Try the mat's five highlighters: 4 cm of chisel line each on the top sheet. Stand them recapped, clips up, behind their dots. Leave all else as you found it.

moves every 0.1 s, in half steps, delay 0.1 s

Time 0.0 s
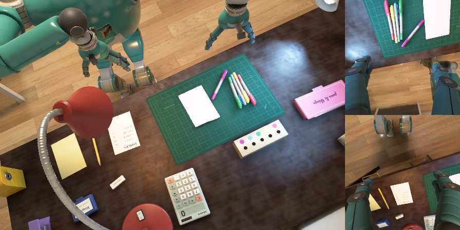C569 R422679360499600500599501516126t500425646i512574647m488574647e353633338 L530675378499600500401499483126t500575645i512426647m488426647e532637450

hold
Re496486504
Re490462512
Re486446518
Re490444522
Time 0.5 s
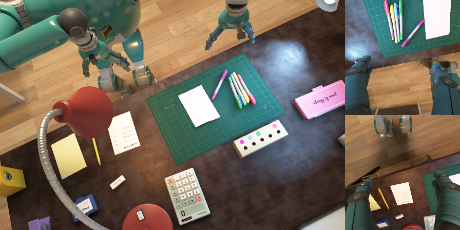C569 R422679360499600500599501516126t500425646i512574647m488574647e352629339 L530675378499600500401499483126t500575645i512426647m488426647e532637450

Re492446524
Re494458520
hold
hold
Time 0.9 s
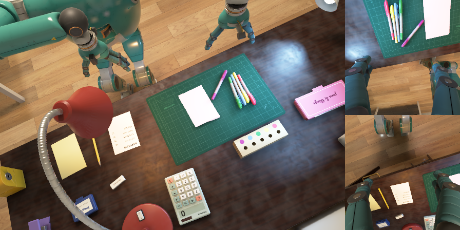C569 R422679361499600500599501516126t500425646i512574647m488574647e350618343 L530675378499600500401499483126t500575645i512426647m488426647e532637450

hold
hold
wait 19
L498502500500502500500
L498504500500504500500
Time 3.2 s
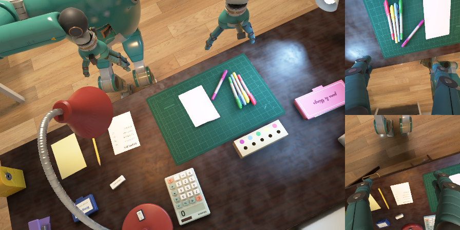C569 R422679360499600500599501516126t500425646i512574647m488574647e350618344 L530675378499600500401499484126t500575645i512426647m488426647e532637450

L498504498500506502500
L496504498500508502500e502508498
L496506498500510502500e504514496
L494508498500512502500
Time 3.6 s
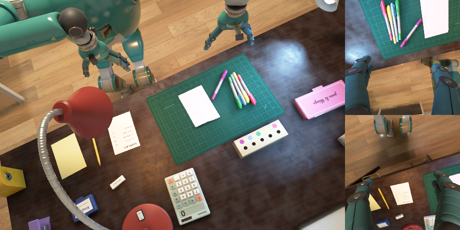C569 R422679360499600500599501517126t500425646i512574647m488574647e350618344 L529676378498600500401498489126t500575645i512426647m488426647e532637450

L494508496498514502500
L492510496498516502500e502508498
L492510496500516504500e504514494
L490510496500518504500e504514492
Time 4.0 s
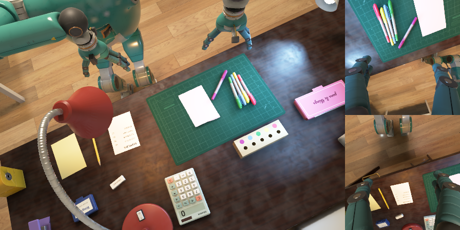C569 R422679360499600500599501516126t500425646i512574647m488574647e350618344 L527678377497600499400497500126t500575645i512426647m488426647e533639450

L490512494500520504500e504514494
L488512494498522504500e504516496
L488512492498524504500e504516494
L486514492498524502500e504514492
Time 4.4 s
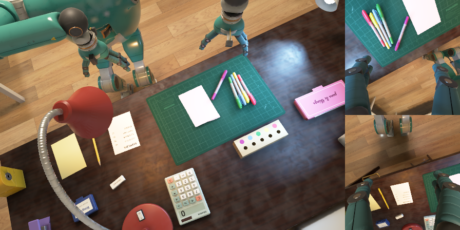C569 R422679360499600500599501516126t500425646i512574647m488574647e350618344 L525680376494600499401494516126t500575645i512426647m488426647e534643448

L484514490498526502500e504514490
L484512490498528504500e504514490
L482512490498530504500e502510486
L482512488498532504500e502510484
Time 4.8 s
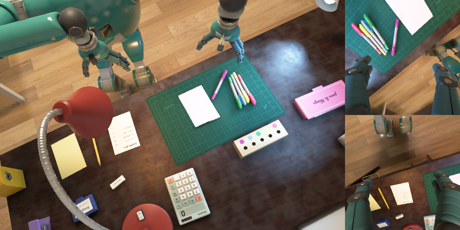C569 R422679360499600500599501516126t500425646i512574647m488574647e350617344 L522683374492600499406492533126t500575645i512426647m488426647e535646446

L480512488498534504500e504518484
L480510486496534504500e504516486
L478512486496534504500e502510482
L478510486496536502500e502510482
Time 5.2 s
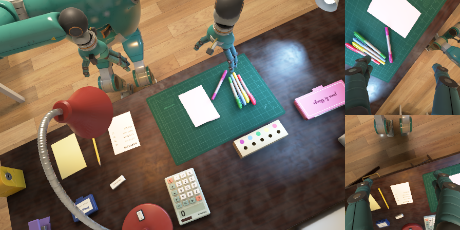C569 R422679360499600500599501516126t500425646i512574647m488574647e350618344 L517686371489599499419491558126t500575645i512426647m488426647e535649442

L476508486496538502500e502510480
L476508486496538502500e502510482
L476508486496538502500e500506478
L476506486496540502500e500504478
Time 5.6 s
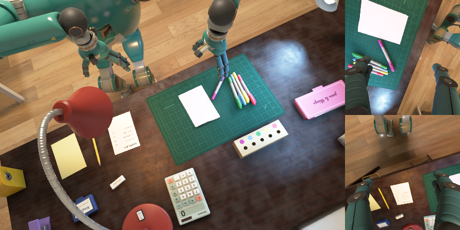C569 R422679360499600500599501516126t500425646i512574647m488574647e350618344 L512688368487599500439492579126t500575645i512426647m488426647e536650438

L476504484496540502500e500502478
L476502484496540500500e500502476
L478502486496540500500e500504478
L478500488494540500500e500504482
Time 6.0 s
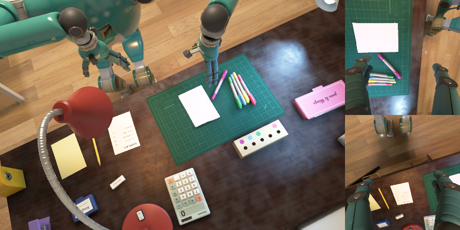C569 R422679360499600500599501516126t500425646i512574647m488574647e350618344 L507688364487599501466494594126t500575645i512426647m488426647e535651433

L478498488494540500500e498500478
L478498488496542500500e498496478
L478496488496542500500e498494480
L480494490496540498500e498494482
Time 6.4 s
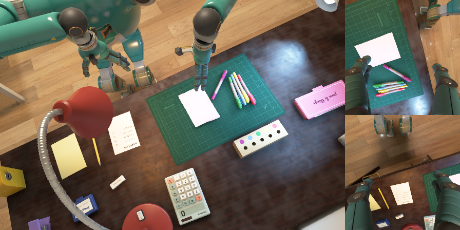C569 R422679360499600500599501516126t500425646i512574647m488574647e350618344 L502688362488599502497498600126t500575645i512426647m488426647e535650428

L482494490496540498500e496490480
L482494490496540498500e496488482
L482492492496538498500e496488484
L484492494496538498500e496488486
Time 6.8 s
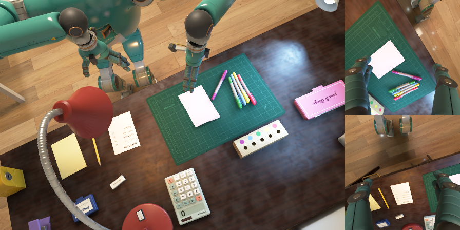C569 R422679360499600500599501516126t500425646i512574647m488574647e350618344 L498687360490599502524500597126t500575645i512426647m488426647e534648424

L486492496496536498500e496486490
L488492496498536498500e496484490
L488492496498536498500e496486490
L490490496498534498500e498486496
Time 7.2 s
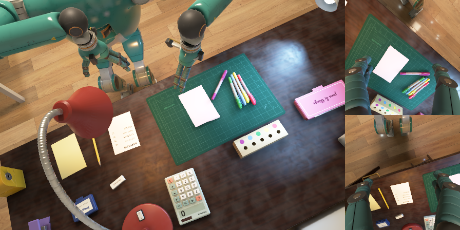C569 R422679360499600500599501516126t500425646i512574647m488574647e350618344 L495685359493600502553502585126t500575645i512426647m488426647e534646421

L490490498498532498500e496484494
L490490500498532498500e496484496
L492490500498532498500e498486500
L494490500498530498500e496486496
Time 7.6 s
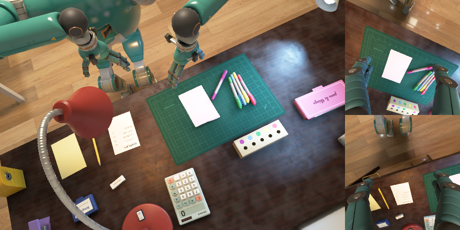C569 R422679360499600500599501517126t500425646i512574647m488574647e350618344 L493683359495600502572502569126t500575645i512426647m488426647e533642420

L494490502498528498500e496486498
L492492502498528498500e498490500
L494492502498526498500e496486500
L496492502498526498500e498490502
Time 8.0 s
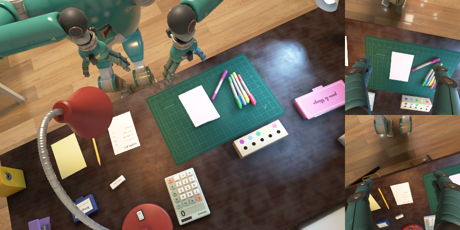C569 R422679360499600500599501516126t500425646i512574647m488574647e350618344 L491681359497600501586502552126t500575645i512426647m488426647e532640420

L496490504498524498500e498492502
L496494504500522498500e498490502
L496492504500520498500
L496494504500520500500
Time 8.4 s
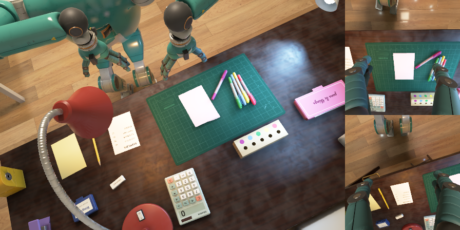C569 R422679360499600500599501516126t500425646i512574647m488574647e350618344 L491679359499600501593501535126t500575645i512426647m488426647e531637420

L498496504500518500500e498490504
L498494502500516500500
L498494502498516498500
L498498504500514498500
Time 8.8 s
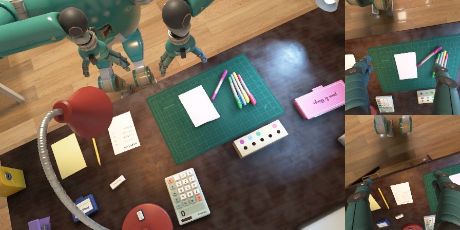C569 R422679360499600500599501516126t500425646i512574647m488574647e350617344 L490678360499600500597501524126t500575645i512426647m488426647e531635420

L498496504500512500500e498492506
L498496502500512500500
L498496502500510500500
L500498502500508500500
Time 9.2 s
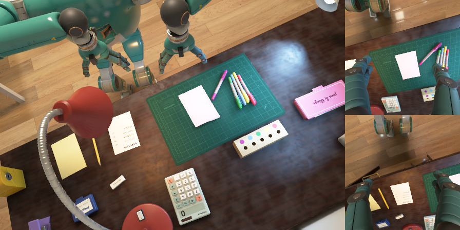C569 R422679361499600500599501517126t500425646i512574647m488574647e350618344 L490677361500600500599500513126t500575645i512426647m488426647e531634421

L500498502500506500500
L500500502500504500500
L498500500
hold
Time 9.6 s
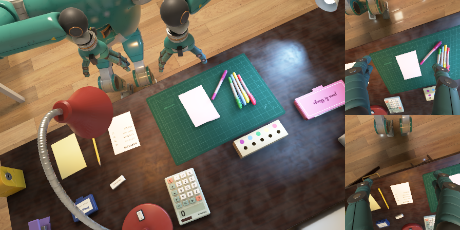C569 R422679360499600500599501516126t500425646i512574647m488574647e350618344 L490677361500600500600500509126t500575645i512426647m488426647e531634421

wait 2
B500501501
B500504503
B500509507
B499515512
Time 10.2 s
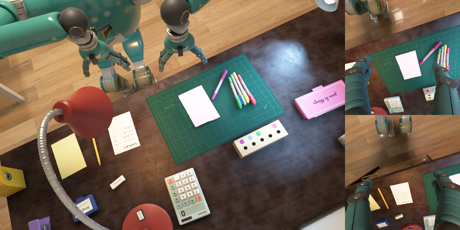C569 R422679361499600500599501517126t500425646i512574647m488574647e351618344 L490677361500600500600500509126t500575645i512426647m488426647e532634422

B499521516
B498525519
B498529522
B498532525
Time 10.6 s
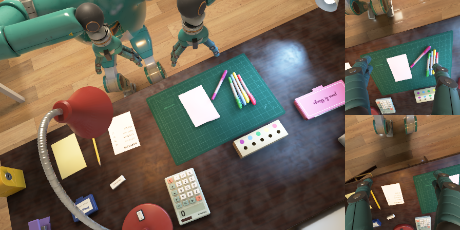C569 R435679364499600500598501521126t500425646i512574647m488574647e364618344 L502677368500600500599500514126t500575645i512426647m488426647e541634430

B498534527
R502500500 B498535527
B498536528
B497535528
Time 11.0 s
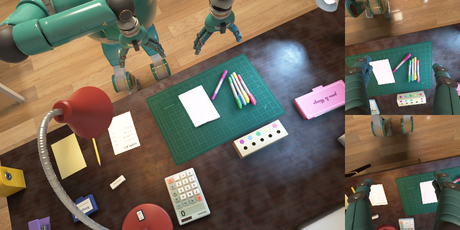C569 R456679371499600500596501529126t500425646i512574647m488574647e387618345 L523677381500600500598500522126t500575645i512426647m488426647e556634445

B497534527
B498532524
B499529522
B499524519
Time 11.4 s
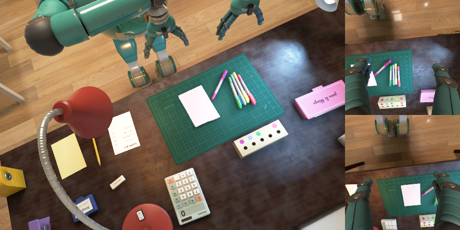C569 R477679381499600500593501537126t500425646i512574647m488574647e410618349 L542677395500600500595500530126t500575645i512426647m488426647e571634462

B499520516
L498498500 B499515512
B499510508
B500505504
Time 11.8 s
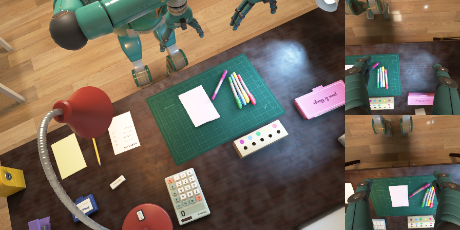C569 R489679387499600499591501541126t500425646i512574647m488574647e424618352 L554677405500600500594500534126t500575645i512426647m488426647e579634473

hold
hold
hold
hold
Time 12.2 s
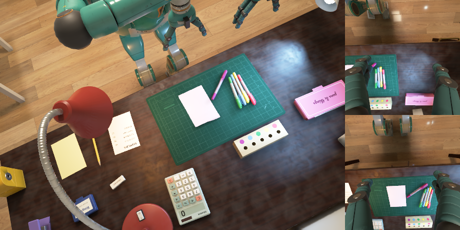C569 R491679387499600500591501542126t500425646i512574647m488574647e426618352 L555677406500600500594500535126t500575645i512426647m488426647e580634475

R496500480504502488500t500502500i500498500m500498500 L496510482t500497500i500503500m500503500
R492502456510506476500t500511500i500489500m500489500 L492520458t500489500i500511500m500511500
R486504424518510460500t500512500i500488500m500488500 L486534428t500488500i500512500m500512500
R484504402522514446500t500510499i500489499m500489499 L484544406t500490500i500511500m500511500
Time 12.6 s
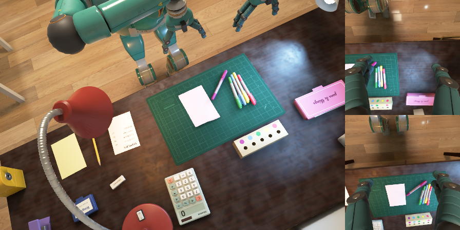C569 R490679385505600502591495541126t500427646i512572647m488572647e418620348 L555678403500600500594500535126t500573646i512428647m488428647e580634470

R483504392524516438500t500507499i500490499m500490499e330574461 L481550396t500493500i500511500m500511500
R483506392522516436500t500506500i500489500m500489500e340578483 L481552392t500494500i500511500m500511500
R484506402516514442500t500506500i500488500m500488500e366568501 L483552394t500494500i500511500m500511500
R486506418512512450500t500506500i500487498m500487498 L483552396t500494499i500511499m500511499e474516402
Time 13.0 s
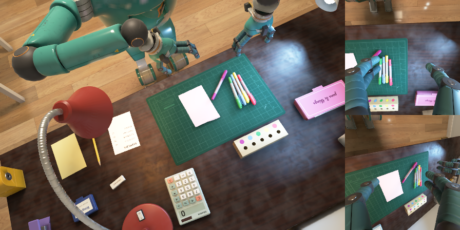C569 R488680361551585516581447525097t500441645i512555646m488555646e385636340 L551689380500600501594500535096t500559646i512445647m488445647e579637448

R490504446508508466500t500508500i500488494m500488494 L484552406t500493499i500511494m500511494
R494502472504504482500t500508500i500487487m500487487 L486550424t500492500i500512490m500512490
Rt500509499i500488486m500488486 L494544456t500491499i500513485m500513485
Rt500509495i500489490m500489490 L498532482t500491495i500511489m500511489
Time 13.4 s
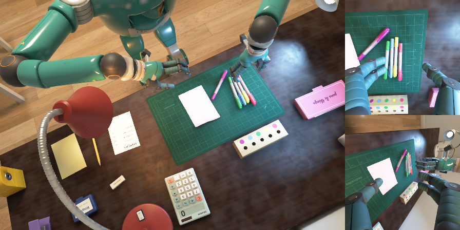C569 R486681349572567517565426516071t500449646i512538640m488538640e369644342 L547701360500600501594500535073t500551645i512461642m488461642e573641429

Rt500509492i500490496m500490496 L500518496t500491492i500510494m500510494
R500500500t500510488i500494499m500494499 Lt500491489i500510498m500510498
Rt500512488i500495500m500495500 L500500500t500488488i500506499m500506499
Rt500510492i500496500m500496500 Lt500490492i500505500m500505500
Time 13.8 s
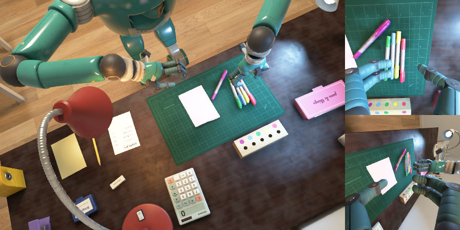C569 R486681349572567517565426516046t500462638i512525631m488525631e369644342 L547705357500600500594500535047t500538638i512474631m488474631e573644427

Rt500507496 Lt500492496i500504500m500504500
Rt500505499 Lt500494499
Rt500505500i500499500m500499500 Lt500495500
Rt500505500
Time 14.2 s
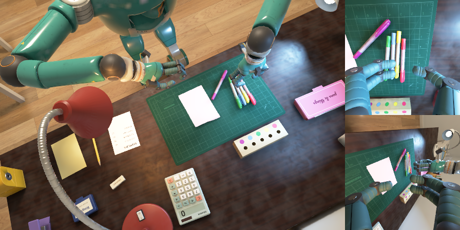C569 R486681349572567517565426516032t500473629i512522631m488522631e369644342 L547705357500600500594500535030t500527629i512480631m488480631e573644427

Rt500506499i500497499m500497499 Lt500495499i500502499m500502499
Rt500500499i500499500m500499500 Lt500497500i500501500m500501500
Rt500502499i500497499m500497499 Lt500498499i500502499m500502499
Rt500500501i500501500m500501500 Lt500495497i500505498m500505498
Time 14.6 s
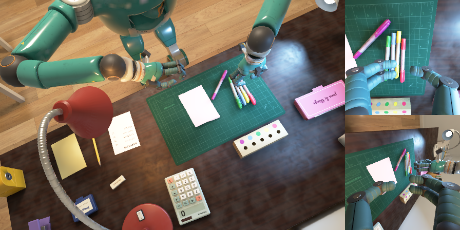C569 R486681349572567517565426516025t500478629i512520630m488520630e369644342 L547705357500600500594500535023t500522629i512481630m488481630e573644427

Rt500500501 Lt500499500i500501500m500501500
Li500498501m500498501
Lt500501502
hold
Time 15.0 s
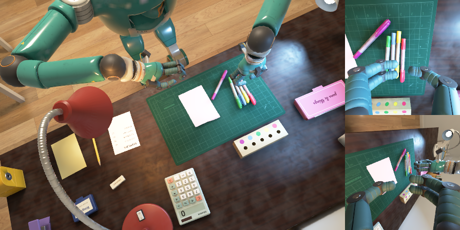C569 R486681349572567517565426516026t500478629i512520630m488520630e369644342 L547705357500600500594500535020t500520628i512483630m488483630e573644427

hold
L504510496498500506500
L510522490494500514500
L516536484492498524500
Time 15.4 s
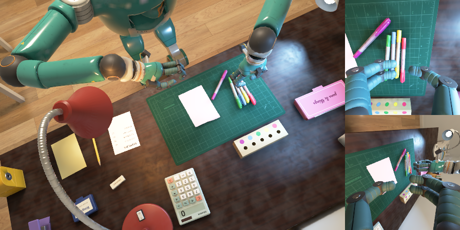C569 R486681349572567517565426516026t500478629i512521630m488521630e369644342 L548707357497600499594504535022t500520629i512481630m488481630e573644428

L518544482490498528500
L514542486490498522500
L508534490494498514500
L504522494
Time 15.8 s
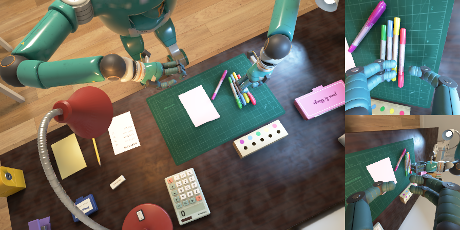C569 R486681349572567517565426516026t500478629i512521630m488521630e369644342 L551715353480598492591521536022t500520629i512481630m488481630e576651431

L502514500
L504508502500500496500e498490496
L506506502504500490500e496490496
L510504504506500486500
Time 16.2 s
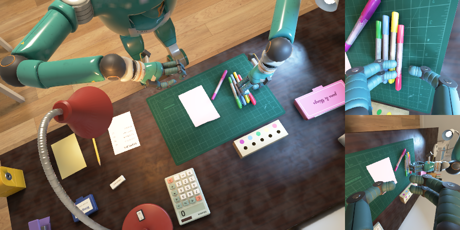C569 R486681349572567517565426516026t500478629i512521630m488521630e369644342 L552718353480598492591521536021t500520629i512481630m488482630e576652431

L514504506506500484500m500499501
R502500500 L518504508506502484500
L522506510506502486500i500499501m500499502
L524504510506500486500
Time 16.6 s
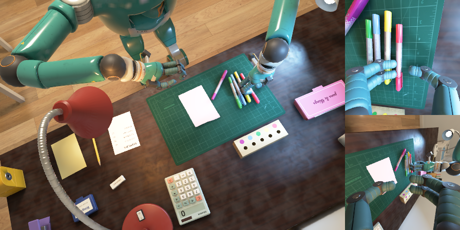C569 R486681349572567517565426516026t500478629i512521630m488521630e369644342 L555718354491599496593510536022t500520629i512481630m488481630e575651429

L522504512506498486500m500499501
L512504516504500490500
L502504520504500492500
L492502522
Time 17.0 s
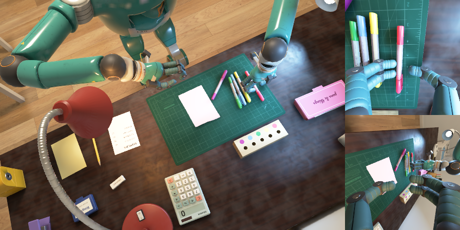C569 R486681349572567517565426516026t500478629i512521630m488521630e369644342 L559719357499600499593502536023t500520630i512481631m488480631e575650430

L486500522m500501499
L488502516
L494502508
hold
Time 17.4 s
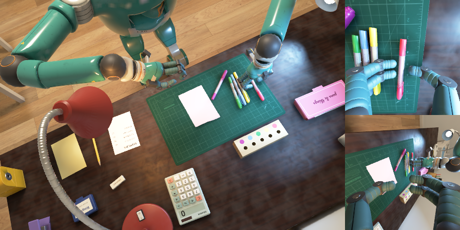C569 R486681349572567517565426516026t500478629i512521630m488521630e369644342 L557719361500600500593500537022t500520630i512481631m488481631e576649432

hold
Li500501500
hold
hold
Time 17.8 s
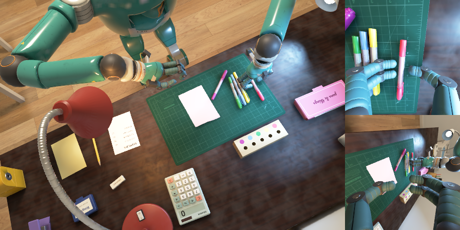C569 R486681349572567517565426516026t500478629i512521630m488521630e369644342 L557719362500600500593500537022t500520630i512481631m488481631e576649432

hold
hold
Lt500495500i500505500m500505500
hold
Li500505500m500505500
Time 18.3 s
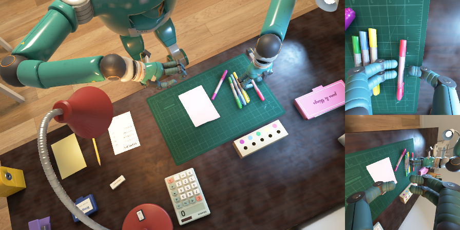C569 R486681349572567517565426516026t500478629i512521630m488521630e369644342 L557719362500600500593500537017t500518630i512484631m488483631e576649432

Lt500497500i500505500m500505500
Lt500497500i500505500m500505500
Lt500497500i500505500m500505500
Lt500501500i500505500m500501500
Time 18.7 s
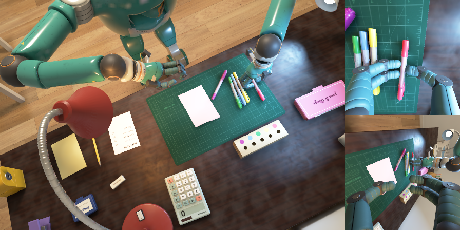C569 R486681349572567517565426516026t500478629i512521630m488521630e369644342 L557719362500600500593500537009t500514630i512489631m488488631e576649432

Lt500495496i500505497m500505497
Lt500488491i500509494m500510494
Lt500482487i500512491m500513491
Lt500484489m500512492
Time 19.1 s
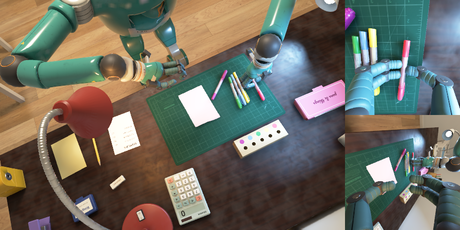C569 R486681349572567517565426516026t500478629i512521630m488521630e369644342 L557719362500600500593500537005t500513628i512492630m488490630e576649432

Lt500484490i500513492m500513493
hold
hold
Lm500514492
